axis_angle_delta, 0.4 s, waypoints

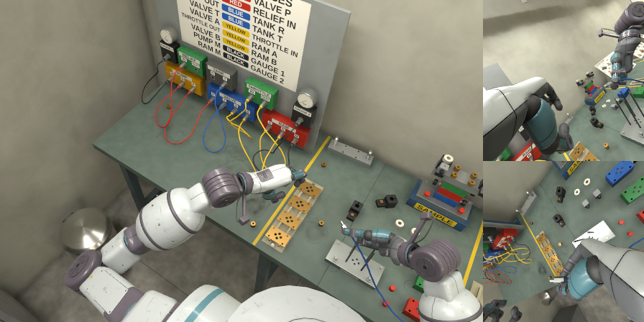R 571 56 1066, -17 95 -24, 46 -14 -88, 1, tips 21 42 153, 24 72 154, 8 56 78. L 584 263 1097, 46 -28 -84, -73 42 -54, 19, tips 24 -30 133, 25 -86 135, 9 -55 92. Base. Camera -13 57 2067, 50 32 -80, 56 -83 2

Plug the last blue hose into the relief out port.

right position: -0.1 -6.5 6.3; rotation: 1.00 0.05 0.06 10.9; gripper: 0.0; thumb: 0.4 2.2 -0.7; index: 0.4 -2.1 -0.9; middle: 0.0 0.0 0.0
left position: 0.1 -0.1 0.0; rotation: 0.58 0.61 0.54 0.2; gripper: 1.9; thumb: 0.0 0.0 0.0; index: 0.0 0.0 0.0; middle: 0.0 0.0 -0.1
base: 0.0 0.0 0.0
